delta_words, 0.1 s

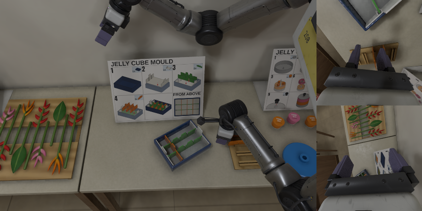R -195 501 673, -60 78 -16, -4 17 98, 94. L 246 849 458, -1 100 0, 32 0 95, 43. Base. Camera 960, -1 81 59, 100 2 0

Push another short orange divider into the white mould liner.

R tipaway 0 L right 48 away 4 ccw 9 B500500500
